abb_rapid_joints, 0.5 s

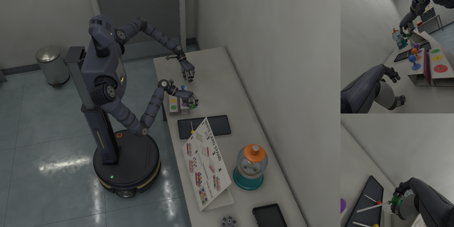R joints 27 6 -58 105 -39 -95 41, 534 -47 922, 40 -43 -81, 90 5 42, 20, tips 15 31 124, 24 65 125, 6 66 125, -10 43 56, -22 41 51. L joints 44 67 -76 88 -30 31 93, 500 272 833, 11 -38 -92, -58 72 -38, 42, tips 15 -18 124, 23 -76 125, 7 -75 125, -10 -40 66, -21 -39 59. Torso joints 727. Base. Camera 539 -1342 2453, -7 63 -78, 100 4 -6
T_ROB_R: MoveAbsJ [27.0,6.2,-57.7,105.1,-38.9,-94.9,41.2], vmax, fine, tool0;
T_ROB_R: g_MoveTo 19.7;
T_ROB_R: Set_thumb [15.1,30.5,123.8];
T_ROB_R: Set_index [23.7,64.9,124.8];
T_ROB_R: Set_middle [5.7,65.5,124.7];
T_ROB_R: Set_ring [-10.0,42.8,56.0];
T_ROB_R: Set_little [-21.8,41.3,50.9];
T_ROB_L: MoveAbsJ [44.2,67.0,-76.2,88.2,-29.6,31.0,93.0], vmax, fine, tool0;
T_ROB_L: g_MoveTo 42.3;
T_ROB_L: Set_thumb [14.8,-18.0,124.4];
T_ROB_L: Set_index [23.3,-75.8,125.5];
T_ROB_L: Set_middle [6.8,-74.9,125.4];
T_ROB_L: Set_ring [-9.7,-40.0,66.1];
T_ROB_L: Set_little [-21.4,-39.2,59.3];
Set_torso [727.4];
Set_base [0.0,0.0,0.0];

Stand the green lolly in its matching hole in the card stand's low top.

T_ROB_R: MoveAbsJ [23.7,11.3,-75.4,111.9,-54.1,-92.0,41.1], vmax, fine, tool0;
T_ROB_R: g_MoveTo 5.0;
T_ROB_R: Set_thumb [15.1,47.5,118.9];
T_ROB_R: Set_index [22.5,56.2,122.1];
T_ROB_R: Set_middle [5.4,56.6,121.0];
T_ROB_R: Set_ring [-10.1,43.1,55.9];
T_ROB_R: Set_little [-21.1,40.5,51.6];
T_ROB_L: MoveAbsJ [44.1,66.9,-76.1,88.1,-29.5,30.9,92.9], vmax, fine, tool0;
T_ROB_L: Set_thumb [14.8,-17.9,124.3];
T_ROB_L: Set_index [23.3,-76.7,125.4];
T_ROB_L: Set_ring [-9.7,-40.0,65.9];
T_ROB_L: Set_little [-21.1,-38.6,59.1];
